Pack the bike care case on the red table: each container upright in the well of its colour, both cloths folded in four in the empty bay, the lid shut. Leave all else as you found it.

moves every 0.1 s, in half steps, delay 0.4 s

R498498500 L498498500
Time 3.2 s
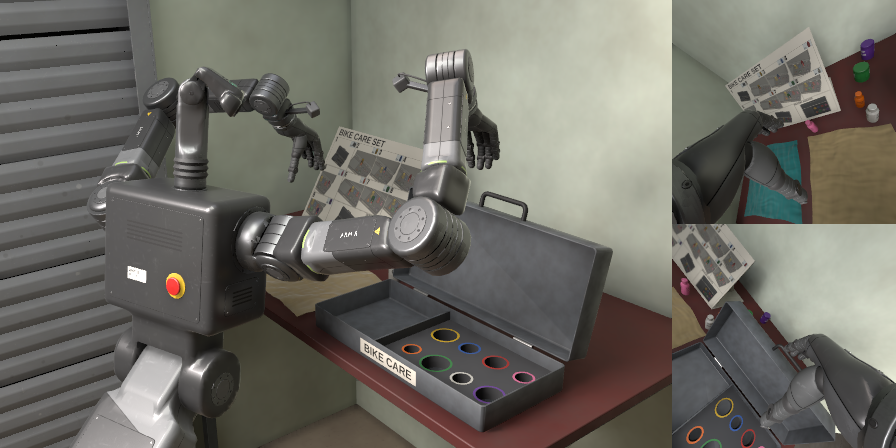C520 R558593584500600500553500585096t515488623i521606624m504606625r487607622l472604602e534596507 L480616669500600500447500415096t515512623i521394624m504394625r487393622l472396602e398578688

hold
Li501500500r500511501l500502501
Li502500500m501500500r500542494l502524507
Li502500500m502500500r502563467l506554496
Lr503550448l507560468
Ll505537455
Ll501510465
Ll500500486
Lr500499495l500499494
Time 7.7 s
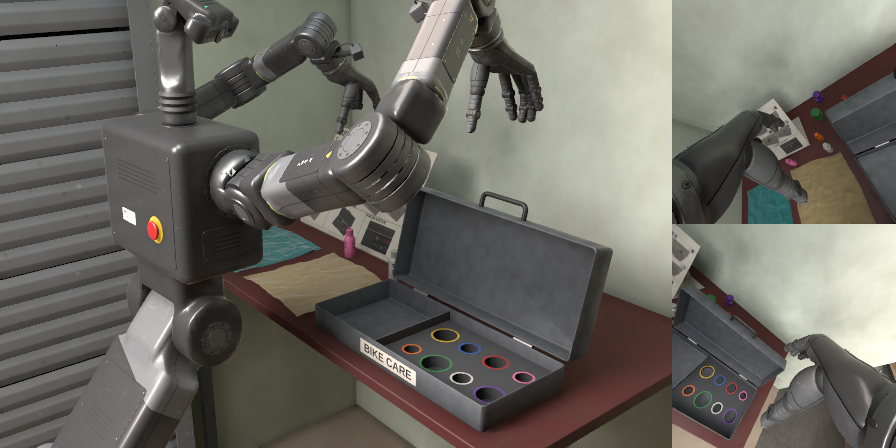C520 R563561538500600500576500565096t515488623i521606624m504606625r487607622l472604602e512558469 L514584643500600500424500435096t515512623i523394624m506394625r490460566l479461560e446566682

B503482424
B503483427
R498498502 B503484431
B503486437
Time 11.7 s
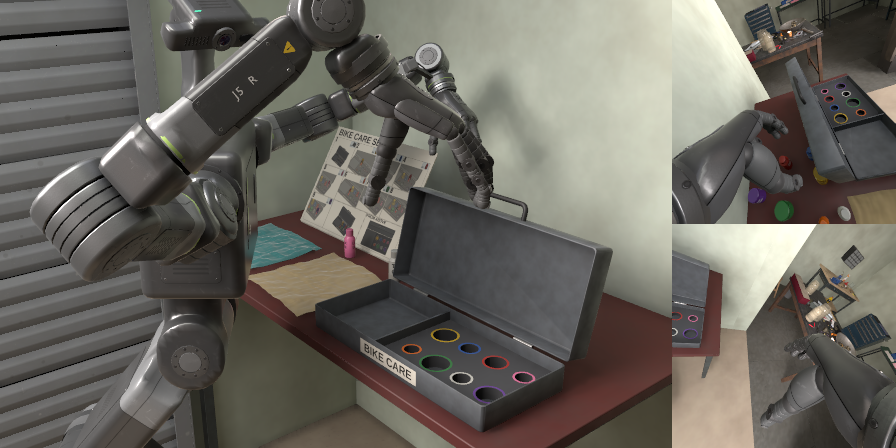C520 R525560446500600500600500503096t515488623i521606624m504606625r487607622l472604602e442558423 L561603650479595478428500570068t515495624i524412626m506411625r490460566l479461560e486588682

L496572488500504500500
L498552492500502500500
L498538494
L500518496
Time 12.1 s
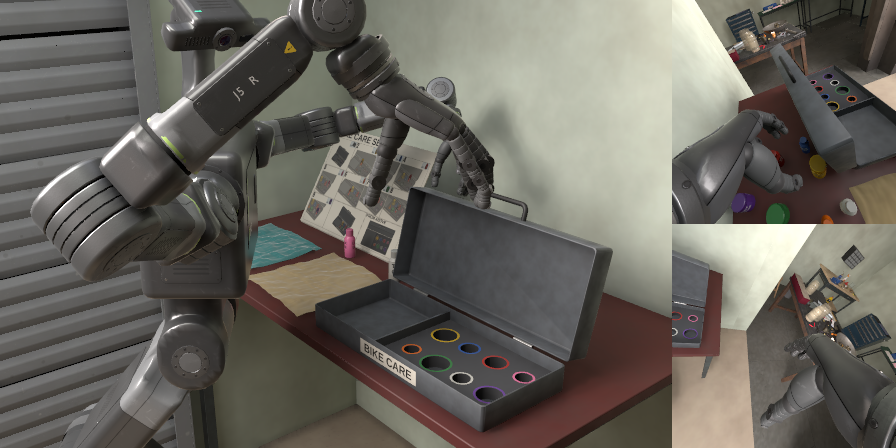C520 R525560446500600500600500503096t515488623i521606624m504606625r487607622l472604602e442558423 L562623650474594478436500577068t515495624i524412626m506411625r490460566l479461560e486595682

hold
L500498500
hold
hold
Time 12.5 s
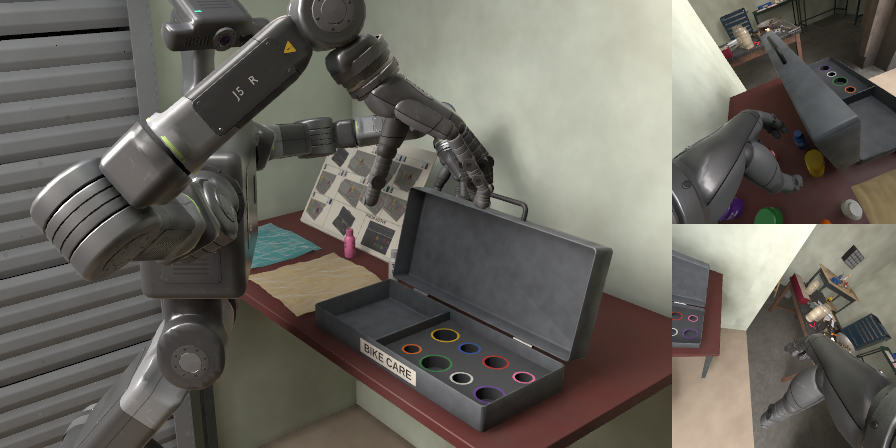C520 R525560446500600500600500503096t515488623i521606624m504606625r487607622l472604602e442558423 L561636648473594479438500578068t515495624i524412626m506411625r490460566l479461560e485600682

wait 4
L496512496t500499500
L490528492t500490500i499504500m500505500r500500499l500500499
L486546486t500498500i500501500m500502500r499500500l501500500
L482560482t500493500i500503500m500504500r500500499
L480568482t500503500i500501500m501500500r500500501
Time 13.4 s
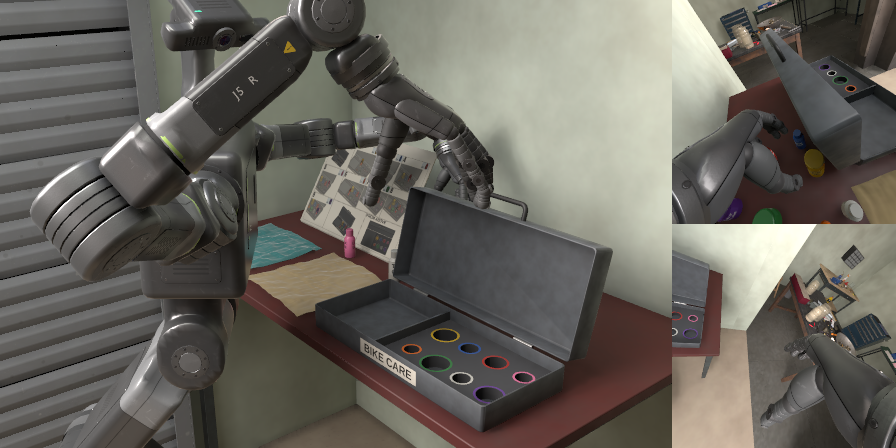C520 R525560446500600500600500503096t515488623i521606624m504606625r487607622l472604602e442558423 L561637648474594479438500578068t515495624i524412626m506411625r490460566l479461560e485600682

L478566484e482512506
L480558486
L484548488
L488538492r500500499
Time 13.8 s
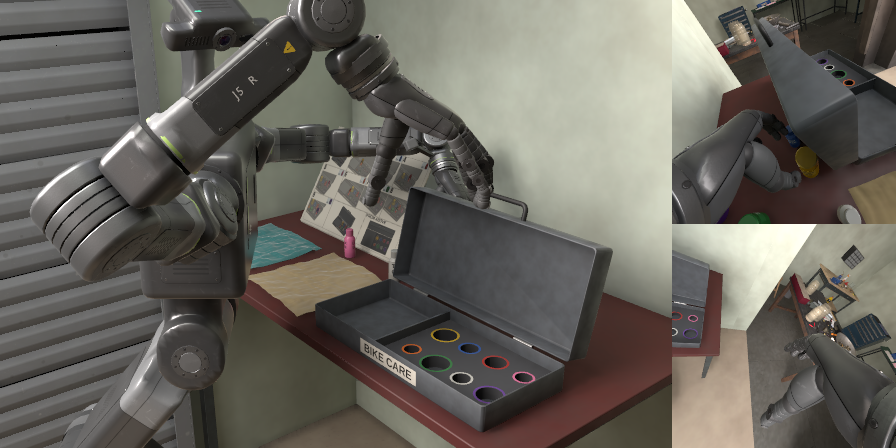C520 R525560446500600500600500503096t515488623i521606624m504606625r487607622l472604602e442558423 L558648645473594479438500578059t515488624i524415626m506415625r490460566l479461560e482603683

L492526494
L496512498
hold
hold
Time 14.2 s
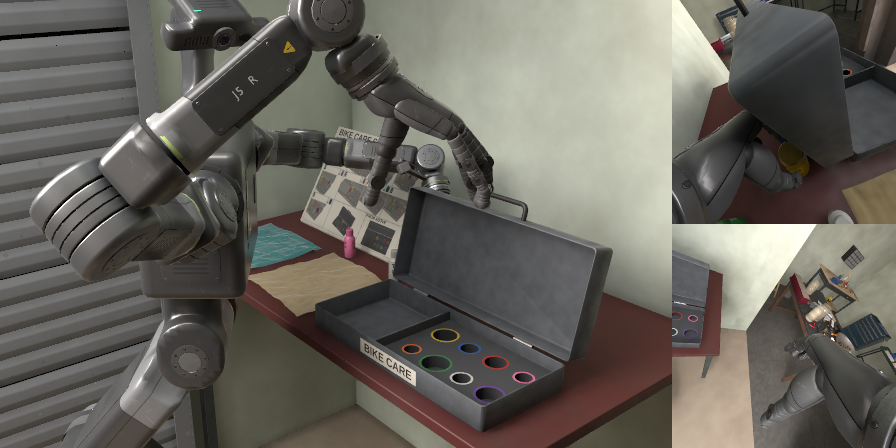C520 R525560446500600500600500503096t515488623i521606624m504606625r487607622l472604602e442558423 L554660642473594479438500578062t515492624i523415626m507414625r490460567l479461560e479606683

Lt500497500i500502500m500503500
L500500500t500495500i500504500m500505500
Li500504500m500505500
Lt500496500i500505500m500505500
Lt500496500i500505500m500505500
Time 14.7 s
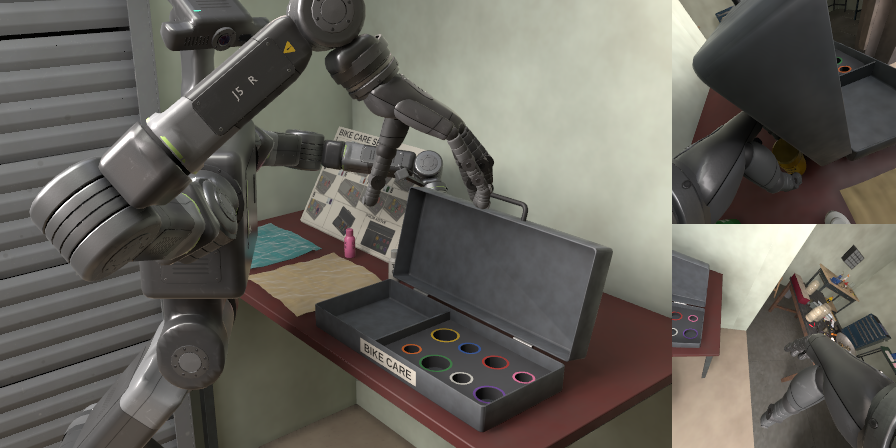C520 R525560446500600500600500503096t515488623i521606624m504606625r487607622l472604602e442558423 L553662641473594479438500578062t515492624i523415626m507414625r490460566l479461560e478607683

Lt500496500i500505500m500505500
Lt500496500i500505500m500505500
Lt500496500i500505500m500505500
Lt500496500i500506500m500505500
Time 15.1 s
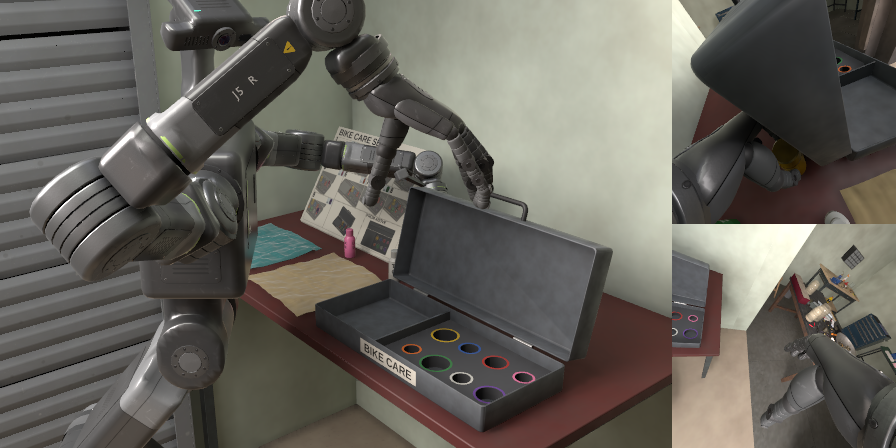C520 R525560446500600500600500503096t515488623i521606624m504606625r487607622l472604602e442558423 L553662641474594479438500578051t515486624i523421626m507421625r490460566l479461560e478607683

Lt500496500i500506500m499500500
Li500502499m500502499
Lt500489498i500504498m500505498r500500498l500500498
Lt501483497i499507498m500508498r500500497
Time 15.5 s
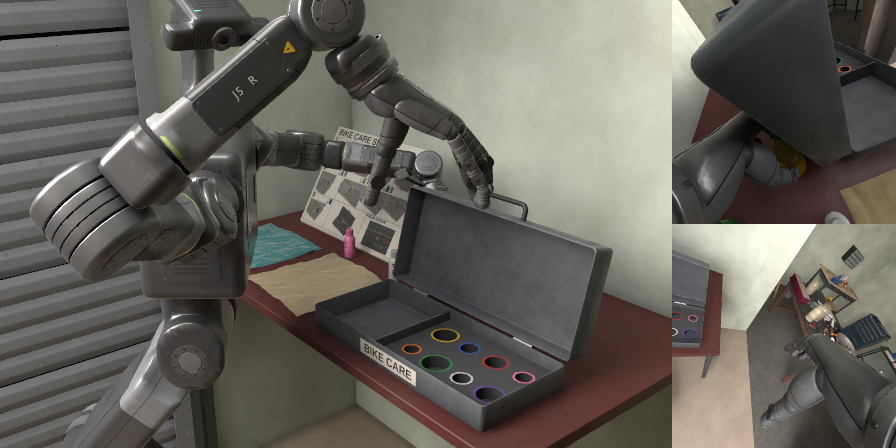C520 R525560446500600500600500503096t515488623i521606624m504606625r487607622l472604602e442558423 L553662641474594479438500578042t515482625i523426626m507426625r490460566l479461560e478607683

Lt501482496i499508498r500500497l500500497
Lt501482496i499510498m499509497r500500497
Lr500500497l501500498
Lr500500497l501499498
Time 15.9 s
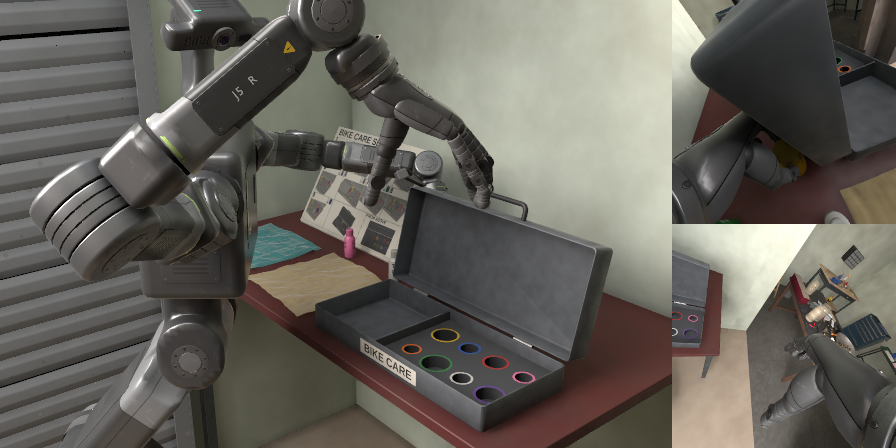C520 R525560446500600500600500503096t515488623i521606624m504606625r487607622l472604602e442558423 L553662641474594479438500578038t515481625i524428625m507428625r490460565l479461559e478607683

Lm500509498r500500497l501499498
Ll500500498
L502496502r500499497l500500498
L508480506
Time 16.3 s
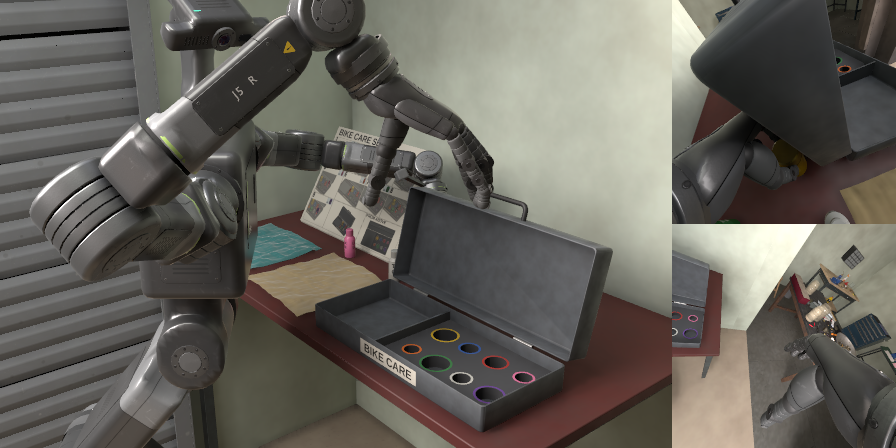C520 R525560446500600500600500503096t515488623i521606624m504606625r487607622l472604602e442558423 L553662641474594479438500578037t515480624i524428625m506428625r490460562l479461556e478607683

L516458510
L524432518r499499499l500499499
L526414528
L522408538498496502500
L514410546498494502500r500499499l500499499
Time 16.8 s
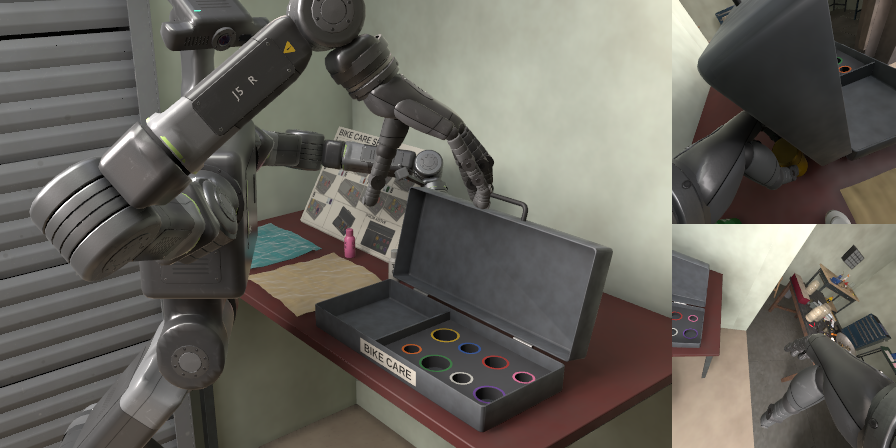C520 R525560446500600500600500503096t515488623i521606624m504606625r487607622l472604602e442558423 L554661642473594479438500578037t515480624i524428625m506428625r491459558l479460553e478607683

L496416552500490500500
L478424556502486500500e466464522
L450440554500482500500e434460534
L426456546500480500500e406466538
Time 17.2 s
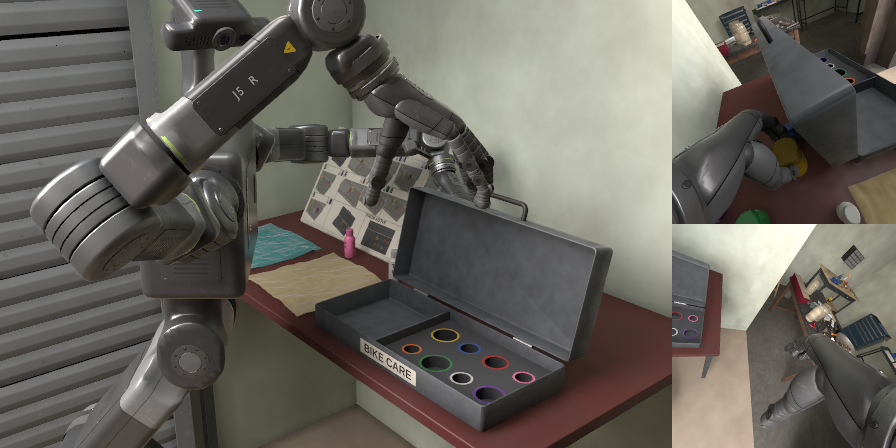C520 R525560446500600500600500503096t515488623i521606624m504606625r487607622l472604602e442558423 L558644647474594478437500577037t515480624i524428625m506428625r490459557l478459552e482602683

L410468532500476500500e384462536
L406478514500474500500
L414488478500472500500
L424498446500472502500
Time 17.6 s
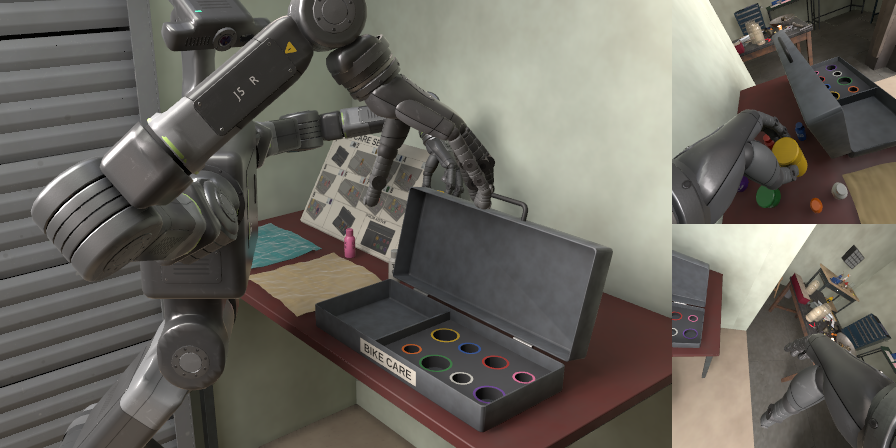C520 R526561446500600500600500503096t515488623i521606624m504606625r487607622l472604602e442558423 L554629659476594476429500571037t515480624i524428625m506428625r490458556l478458551e475595687

L434504426498474502500
L440508418498476500500
L452512414500478500500
L466514410500480502500
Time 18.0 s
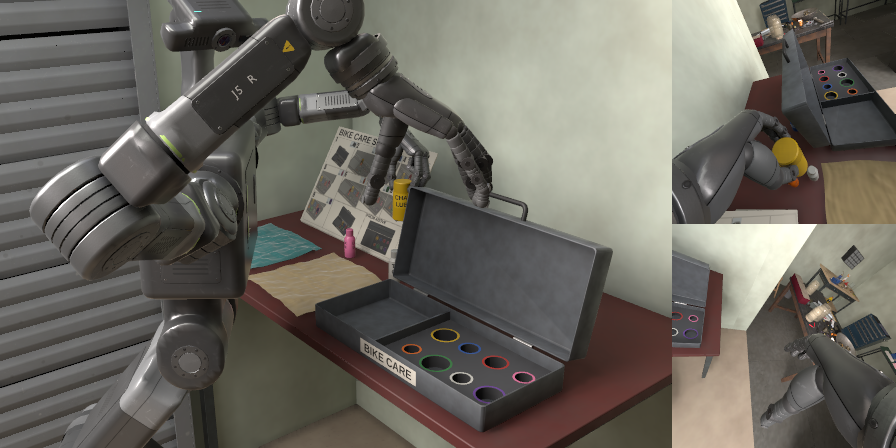C520 R525560446500600500600500503096t515488623i521606624m504606625r487607622l472604602e442558423 L535624661482594472417500556037t515480624i524429625m506428625r490458556l478458551e449586693

L488516406498482502500
L508520404498484500500
L524522404500486500500
L532522406500488500500
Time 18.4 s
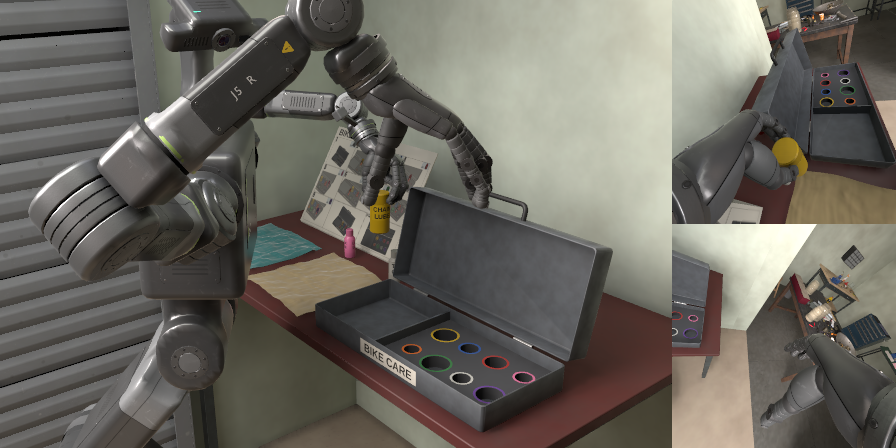C520 R525560446500600500600500503096t515488623i521606624m504606625r487607622l472604602e442558423 L523626646486594469409500541037t515480624i524429625m506428625r490458556l478458551e433578691

L538524410498490500500
L542524414498490500500t502482496r500499500
L548524416500490500500
L552526418500490500500
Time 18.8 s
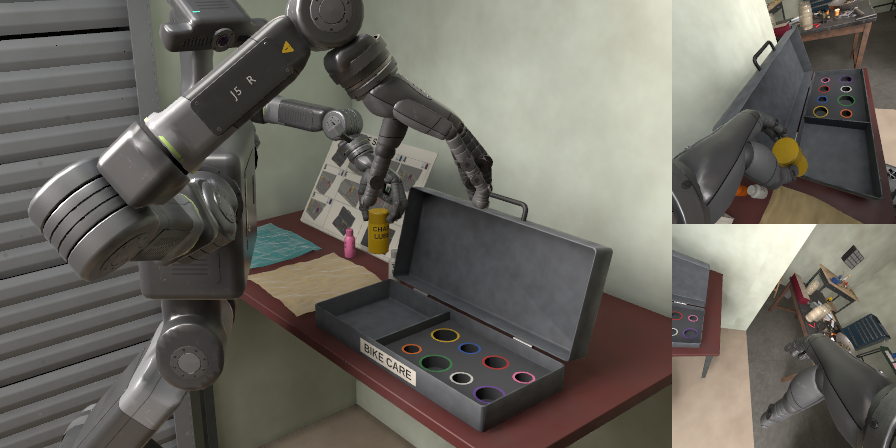C520 R525560446500600500600500503096t515488623i521606624m504606625r487607622l472604602e442558423 L522630624490594467404500529037t515480624i524429625m506428625r490458556l478458551e441581693

L556528420500492500500e610566450
L558528424500494498500e598554444
L558528424500494498500
L554532428500494500500
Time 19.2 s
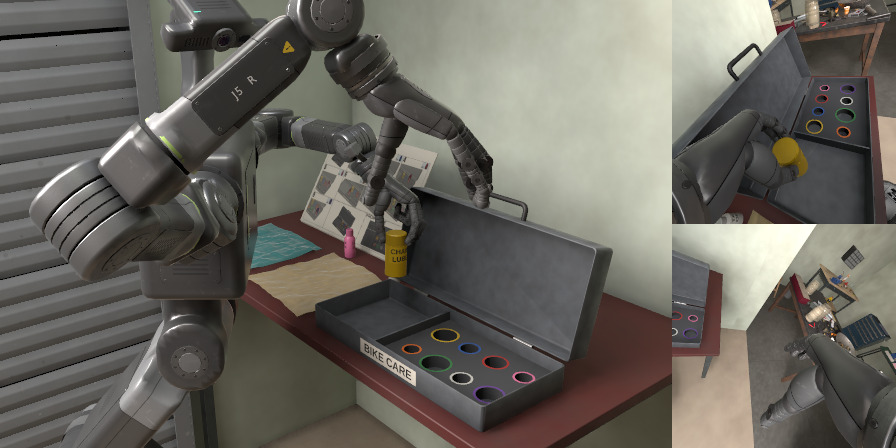C520 R525560446500600500600500503096t515488623i521606624m504606625r487607622l472604602e442558423 L531636605492594466402500522037t516480624i524428625m506428625r490457556l478458551e464597690

L546536438500496500500
L536540454
L522538474500498498500
L512532488
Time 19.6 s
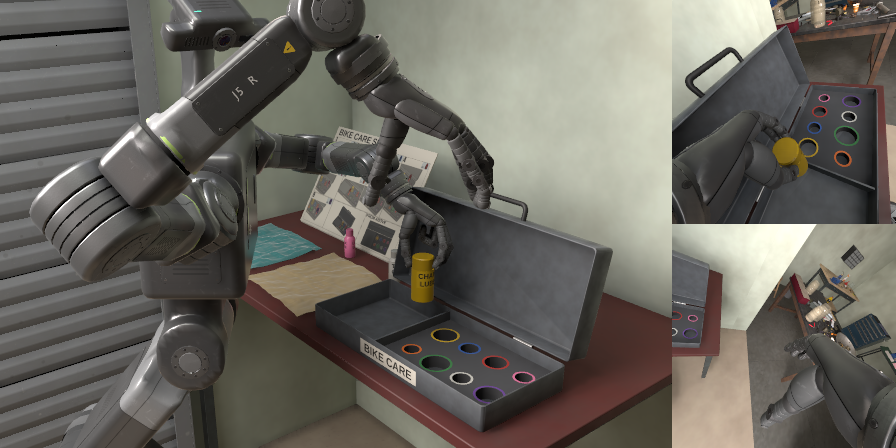C520 R525560446500600500600500503096t515488623i521606624m504606625r487607622l472604602e442558423 L542641590494594466402500518037t516480624i524428625m506428625r490457556l478458551e486610679

L504518496
hold
hold
hold
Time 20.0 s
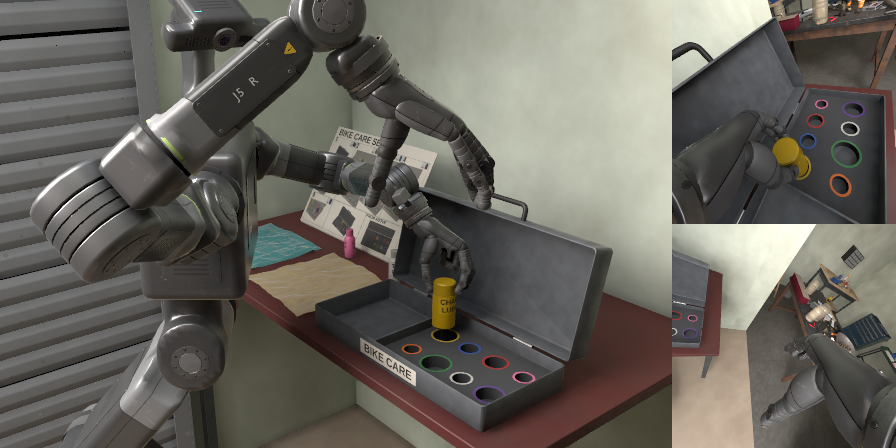C520 R526561445500600500600500503096t515488623i521606624m504606625r487607622l472604602e442558423 L551651577495594466401500515037t516480624i524428625m506428625r490457556l478458551e495618668

L500504502506500500500
L500510500510500498500
L500512500
L500512502
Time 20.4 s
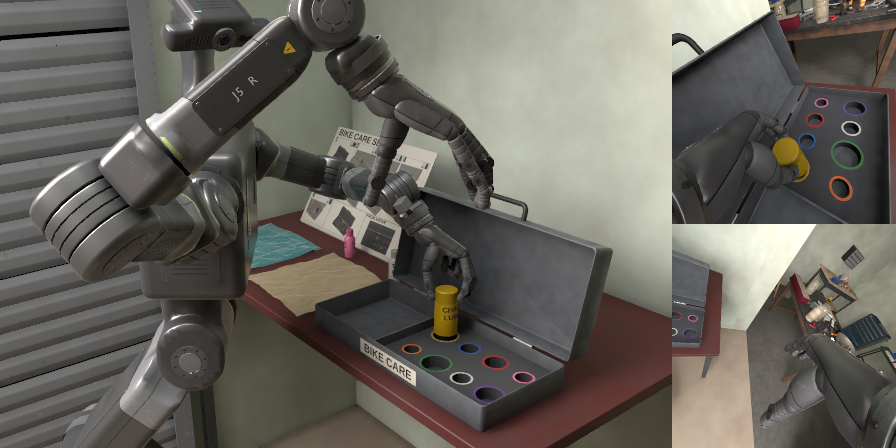C520 R525561445500600500600500503096t515488623i521606624m504606625r487607622l472604602e442558423 L552653576495594466401500515037t516480624i524428625m506428625r490457556l478458551e495620667

L500516504
L500520504
L500520502
L500516502
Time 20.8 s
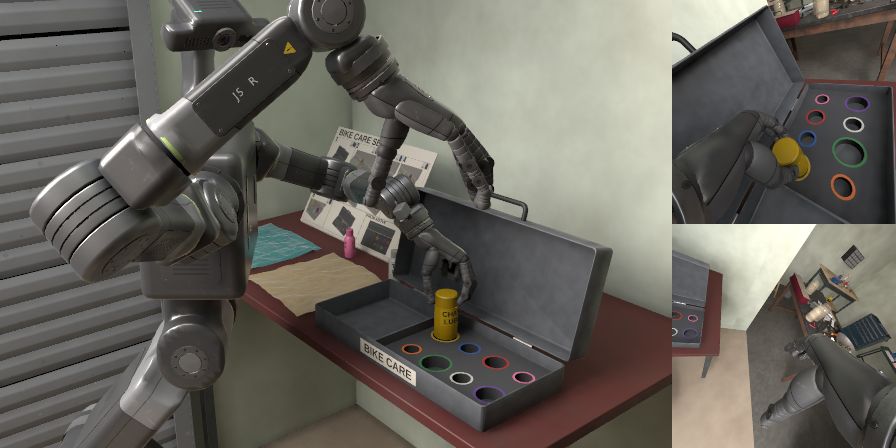C520 R525561445500600500600500503096t515488623i521606624m504606625r487607622l472604602e442558423 L552655576496595470401501515037t516480624i524428625m506428625r490457556l478458551e496620666

L500514502
L500510502
L500504502
hold
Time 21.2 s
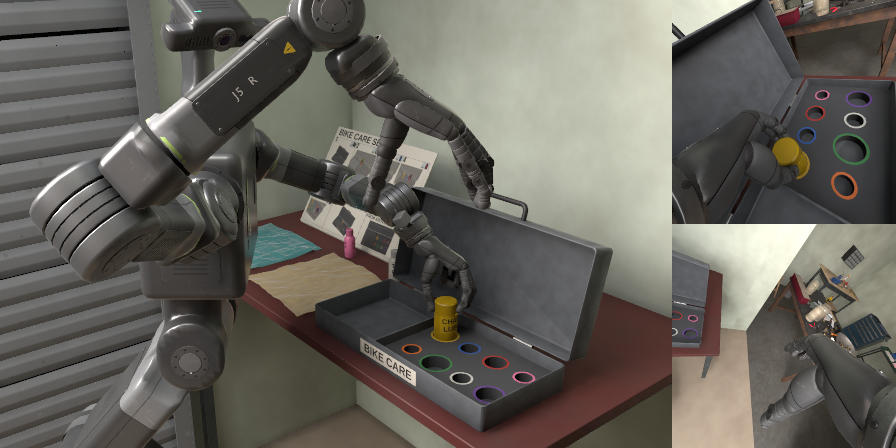C520 R525561446500600500600500503096t515488623i521606624m504606625r487607622l472604602e442558423 L552660576496595470401501515037t516480624i524428625m506428625r490457556l478458551e495622666

hold
L502502502t500491499i499505500m500504499
Lt499500500i500500501m500501500
Lt500501500i500499500m500499500
Lt500501500i500498499m500498500
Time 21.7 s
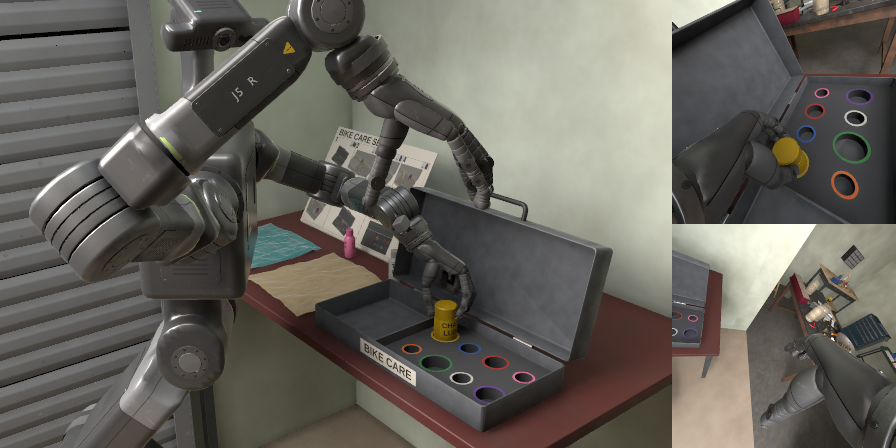C520 R525561445500600500600500503096t515488623i521606624m504606625r487607622l472604602e442558423 L552661576496595470401501515037t516481624i524428625m506428625r490457556l478458551e495623666

Lt500501500i500498499m500497500
Lt500502500i500497500m500497500
Lt500507500i500493501m500492500r500501502l501502502
Lt499506500i500493500r500502506l500501503
Lt499503500r500501505l501502506
Lr500501503l500501504
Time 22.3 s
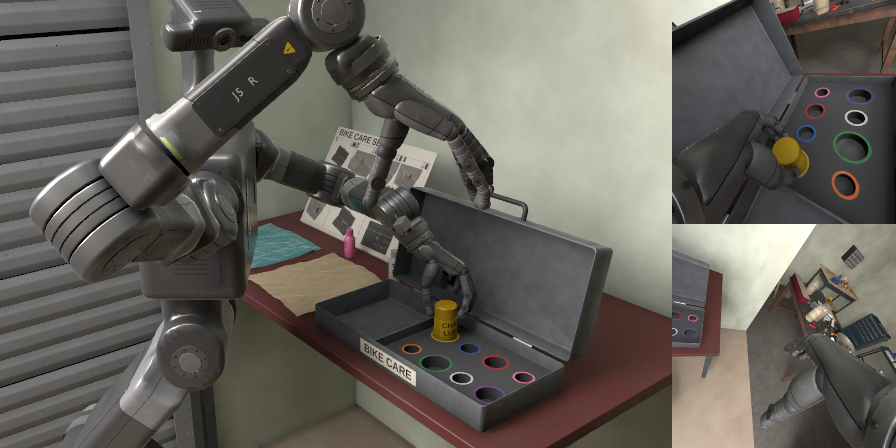C520 R525561445500600500600500503096t515488623i521606624m504606625r487607622l472604602e442558423 L552662576496595470401501515043t516483625i524426625m506426625r490457556l478458551e495623666

Lr500500502
Lr500500502l500500502
Lr500500502l501501502
Lr500500502l500500502
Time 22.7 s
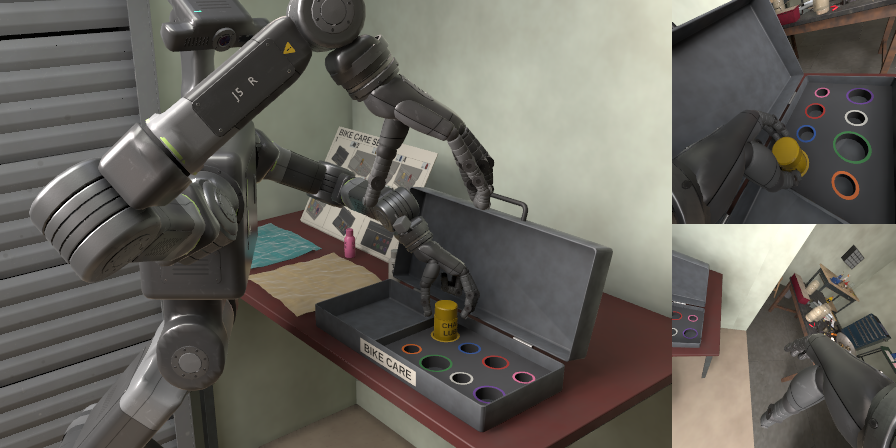C520 R525561445500600500600500503096t515488623i521606624m504606625r487607622l472604602e442558423 L552662576496595470401501515055t515489625i524419625m506418625r490459561l479460556e495623666

Lr500500502l500500502
Ll500500501
Lr500501501
L500500504r500501501
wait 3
L498474502e510484502
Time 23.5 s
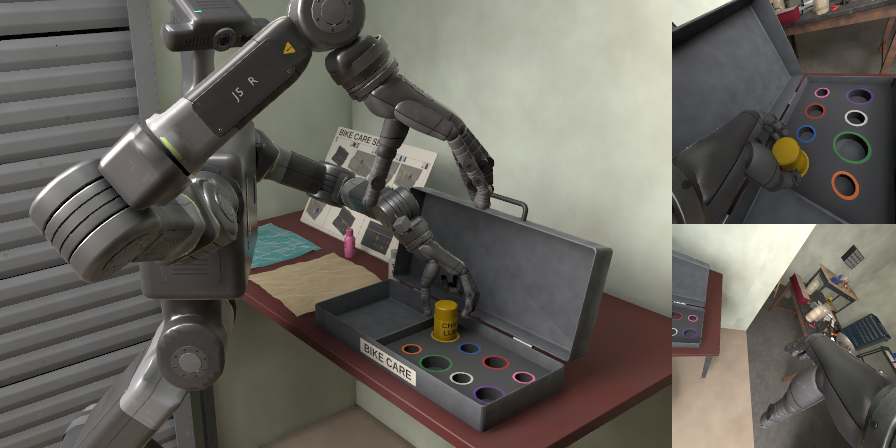C520 R525561445500600500600500503096t515488623i521606624m504606625r487607622l472604602e442558423 L552662576496595470401501515055t515488625i524419625m506418625r490460566l478461560e495623666

L496448502e514472504
L488426512500500502500
L478418526498502502500
L462428550496506502500
L448448572496508502500
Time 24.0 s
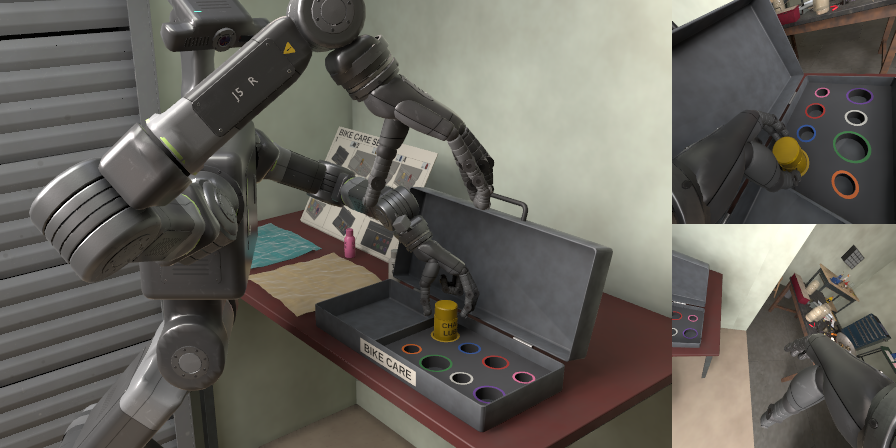C520 R525561445500600500600500503096t515488623i521606624m504606625r487607622l472604602e442558423 L552660576496595470401501515055t515488625i524419625m506418625r490460566l478461560e495622666

L438462582498508502500
L436470584498508500500
L440474584496510500500
L442474586496510502500
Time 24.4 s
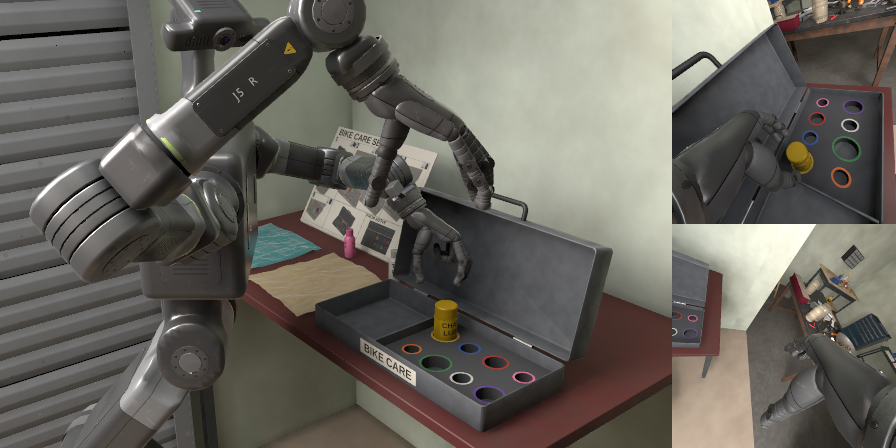C520 R526561445500600500600500503096t515488623i521606624m504606625r487607622l472604602e442558423 L547644581495595469401500516055t515488625i524419625m506418625r490460566l478461560e493614672

L446476590496508502500
L450480592498510502500
L454484596498510504500
L460484598496510504500e390424494
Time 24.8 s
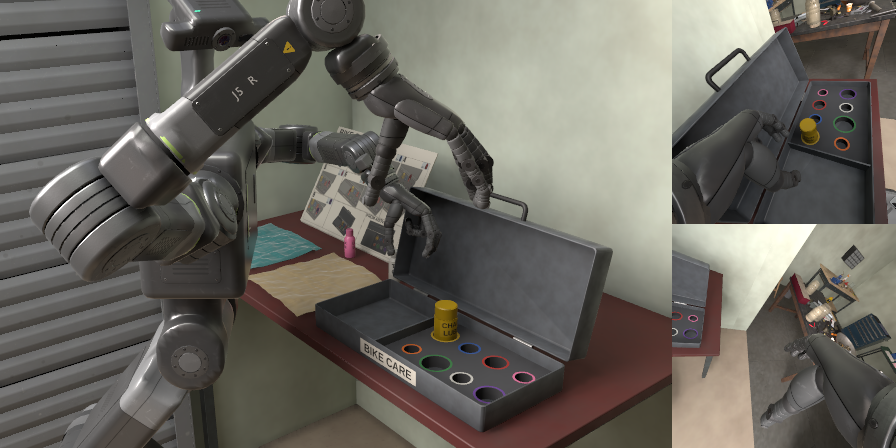C520 R525560446500600500600500503096t515488623i521606624m504606625r487607622l472604602e442558423 L533637599493594468403501523055t515488625i524419625m506418625r490460566l478461560e472602687

L468484600496510502500
L476484602496514500500
L498484602496518502500
L522484598494524504500
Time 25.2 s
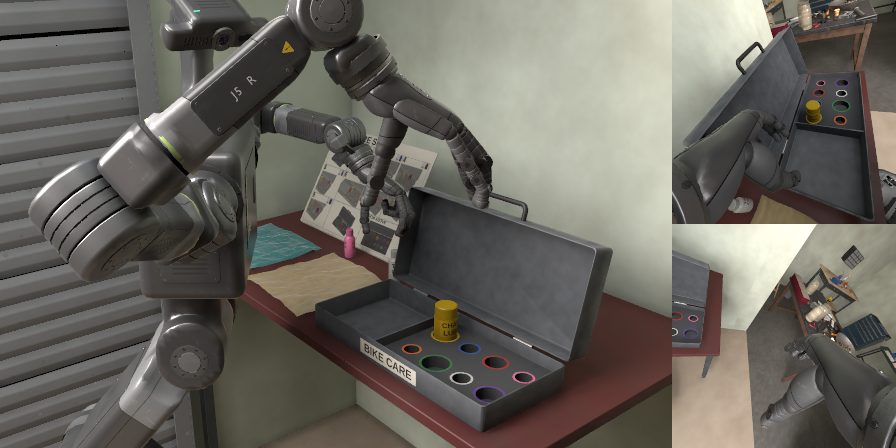C520 R525560446500600500600500503096t515488623i521606624m504606625r487607622l472604602e442558423 L523633615490594467404500528055t515488625i524419625m506418625r490460566l478461560e445583693

L548486590494526504500
L568490582494526504500
L578494576494526504500
L582496570496526504500
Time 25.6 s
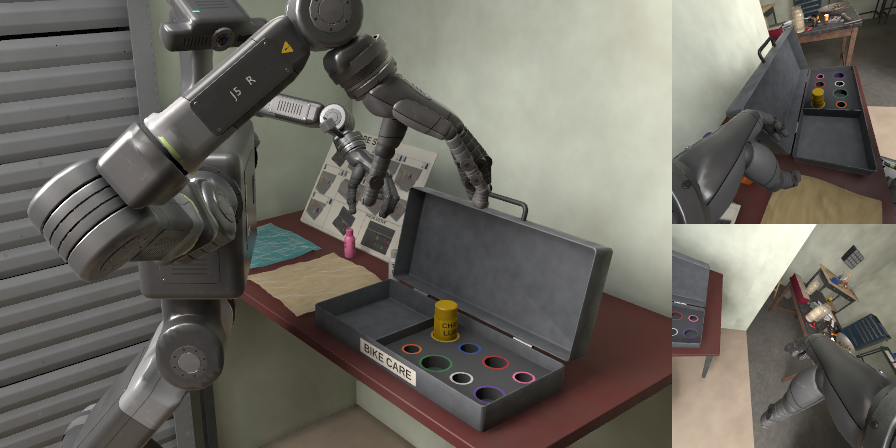C520 R525560446500600500600500503096t515488623i521606624m504606625r487607622l472604602e442558423 L516629639486593465407500537055t515488625i524419625m506418625r490460566l478461560e429574690

L588502546496528504500
L596510516496532506500
L596520480496530506500
L592528454498524504500e628532450
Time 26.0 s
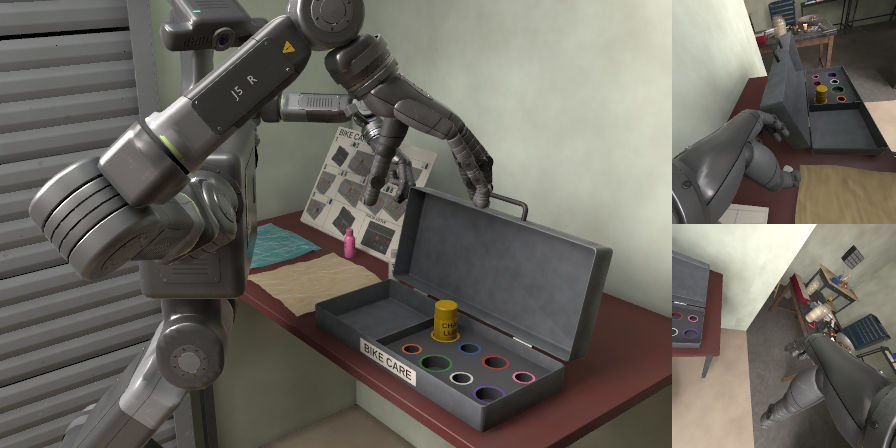C520 R525560446500600500600500503096t515488623i521606624m504606625r487607622l472604602e442558423 L528627658477590464416500554055t515488625i524419625m506418625r490460566l478461560e444584693

L582536436498520504500e610520446
L570540426500520504500
L556548422500518504500
L546556422498514502500
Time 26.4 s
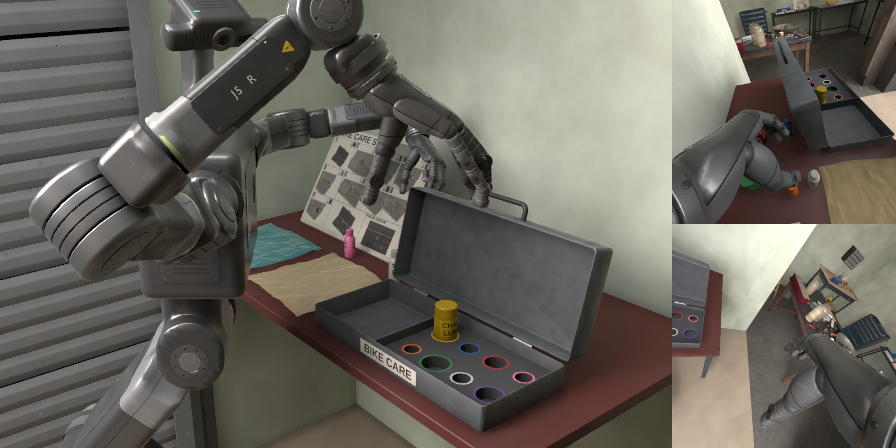C520 R525560446500600500600500503096t515488623i521606624m504606625r487607622l472604602e442558423 L547629663466588466430501571055t515488625i524419625m506418625r490460566l478461560e473596688

L532552430498510502500
L520546440500506500500
L510534456500504500500
L502524468
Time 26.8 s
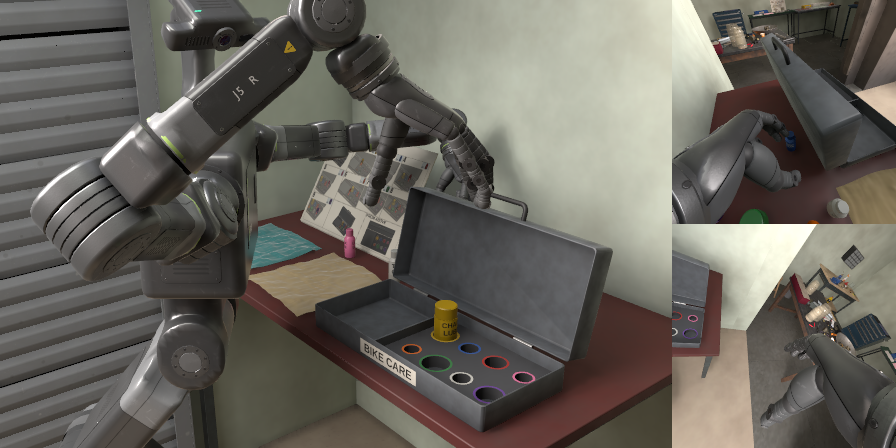C520 R526560446500600500600500503096t515488623i521606624m504606625r487607622l472604602e442558423 L561636650459586470440500580055t515488625i524419625m506418625r490460566l478461560e494601676

L500512484
hold
hold
hold
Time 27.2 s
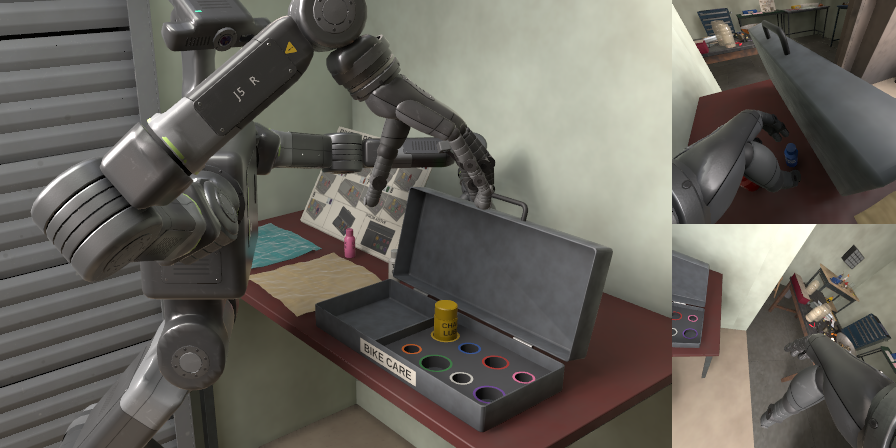C520 R526561446500600500600500503096t515488623i521606624m504606625r487607622l472604602e442558423 L567647636456585472446500584055t515488625i524419625m506418625r490460566l478461560e502606668

L502506494t500495500i499505501m500505500
L504514486498502500500
L506524480498504500500t500495500i500505500m500505500
L504534480498504500500t500496500i500505500m500505500
L502540484500504500500t500496500
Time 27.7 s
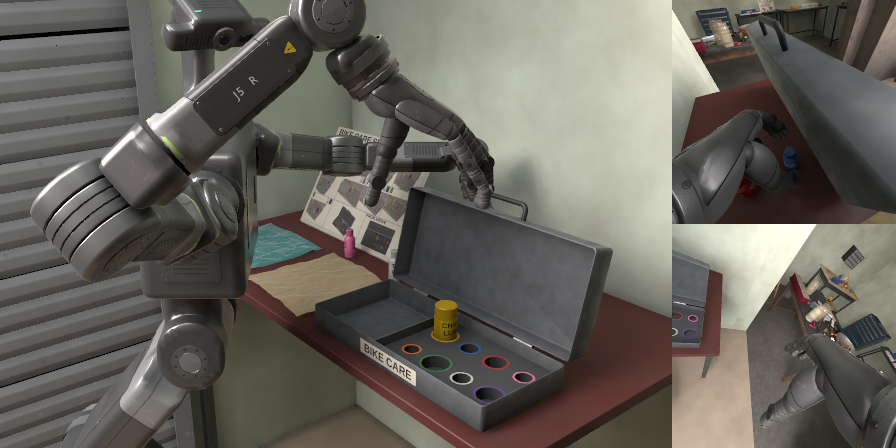C520 R526560446500600500600500503096t515488623i521606624m504606625r487607622l472604602e442558423 L567649633456585472446500584055t515488625i524419625m506418625r490460566l478461560e502607668

L498540490i500502500m500502500
L496530494t500491499i500505499m500504499r500499498l501500498e502508496
L496520498t500499500i500500499m500501500r500499500l501500500e500504500
L500508502i500499500m500499500r500500501e502500498
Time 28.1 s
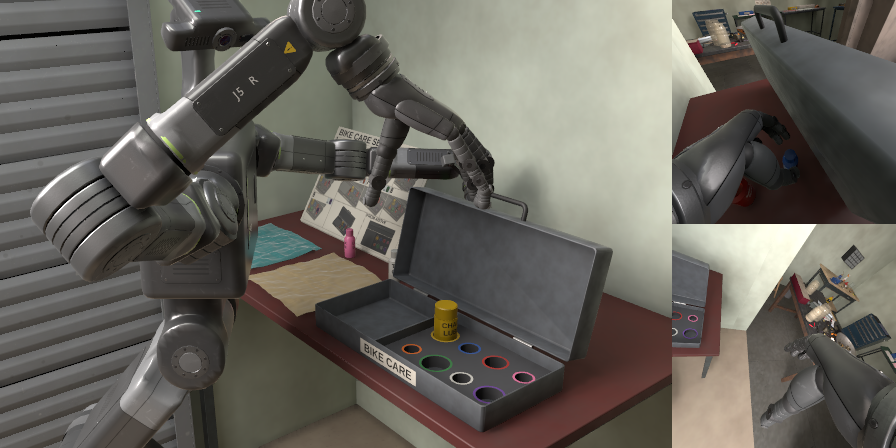C520 R526560446500600500600500503096t515488623i521606624m504606625r487607622l472604602e442558423 L568653629455585472448500585045t515483625i524424626m506424625r490460566l478461560e504610664

Ll500500501e502500498
Lm500499500
hold
hold
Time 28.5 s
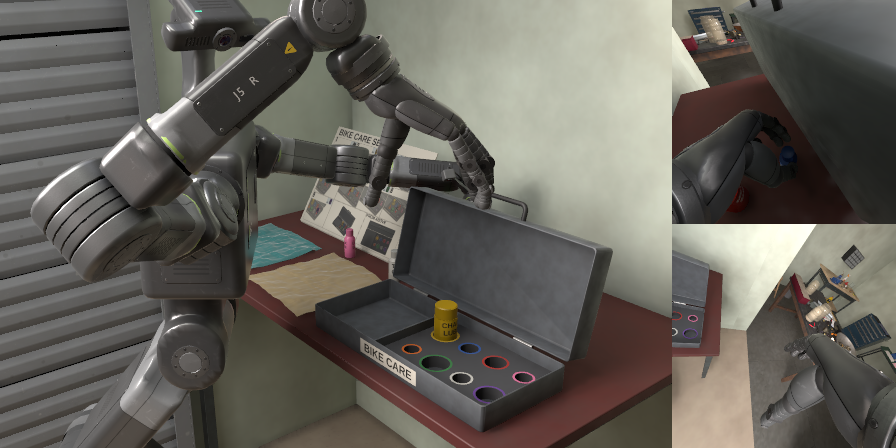C520 R526561446500600500600500503096t515488623i521606624m504606625r487607622l472604602e442558423 L568661627454585473449500586033t515477624i524429625m506428625r490460565l479461559e504612663

hold
hold
L498498500
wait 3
Lt500494500i500505500m500505500
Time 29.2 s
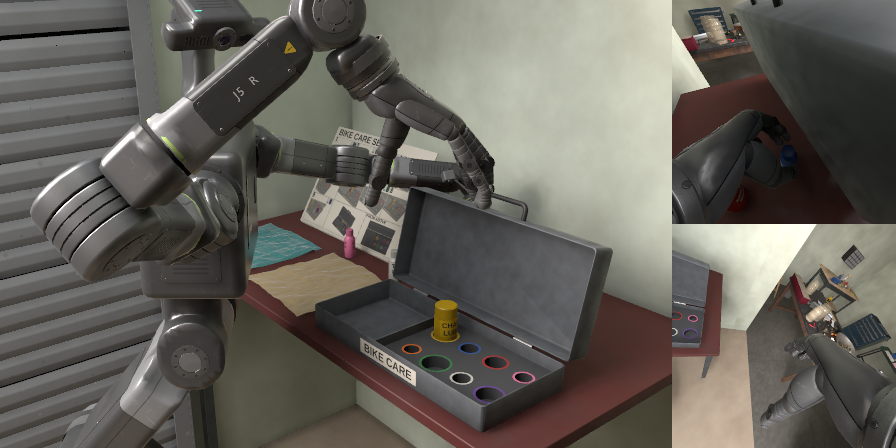C520 R526561446500600500600500503096t515488623i521606624m504606625r487607622l472604602e442558423 L568662627455585473449500586038t515479625i524427625m506426625r490460566l479461560e504612663

hold
Lt500494500i500505500m500505500
Lt500495500i500505500m500505500
Lt500495500i500505500m500505500
Lt499495500i500505500m500505500
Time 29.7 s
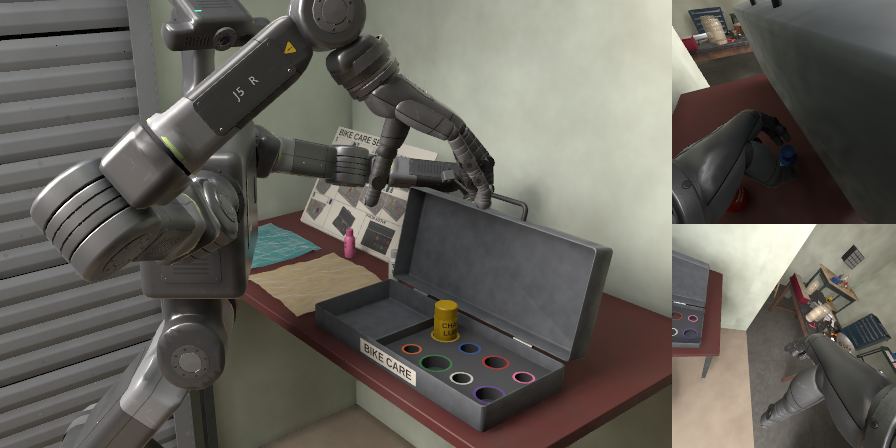C520 R526561446500600500600500503096t515488623i521606624m504606625r487607622l472604602e442558423 L568662627455585473449500586032t515477625i524429625m506429625r490460566l479461560e504612663

Lt499495500i500505500m500505500
Lt500500499i500503500m500505500
Lt501495498i500502499m500501499r500500499
Lt501489497i499504499m500503498r500500497l500499498
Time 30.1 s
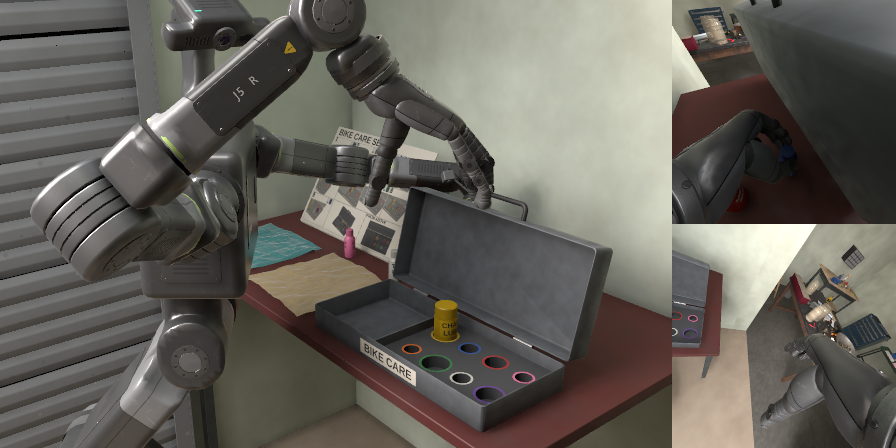C520 R526561446500600500600500503096t515488623i521606624m504606625r487607622l472604602e442558423 L568662627455585473449500586020t516470625i524436625m506435625r490460566l479461560e504612663

Lt502483495i499506498m500505497l501500497
Lr500500497l501500497
Li499508497m500507497r500500497l501500497
Lt501486496r500500497
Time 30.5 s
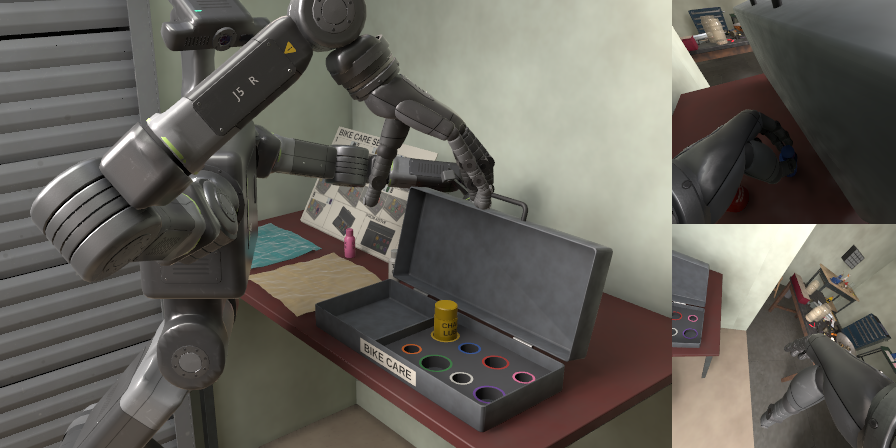C520 R526561446500600500600500503096t515488623i521606624m504606625r487607622l472604602e442558423 L568662627455585473449500586017t515470624i524438626m506438625r490460566l479461560e504612663

Lr500500497l500500498
Lr500500497l500500498
hold
L500488504r500499498l500499498
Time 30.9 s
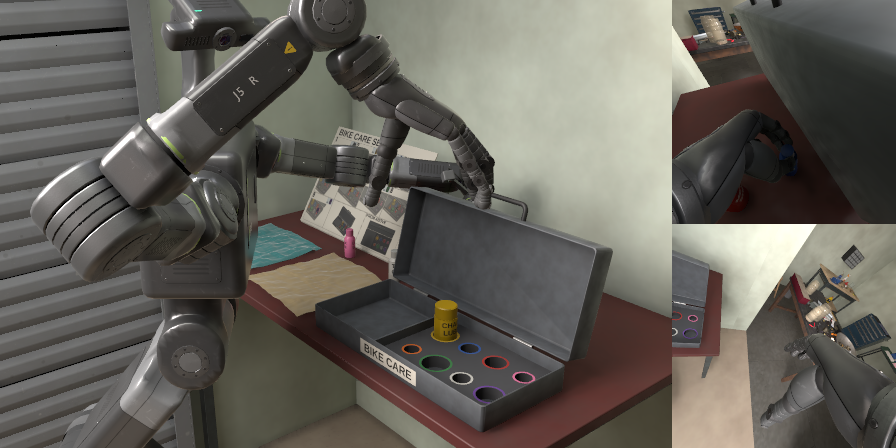C520 R526561446500600500600500503096t515488623i521606624m504606625r487607622l472604602e442558423 L568662627455585473449500586015t516467624i524438626m506438625r490460562l479461556e504612663

L502466510
L500442524500496500500
L494422544500494500500r499499499l500499499
L484416562500490500500
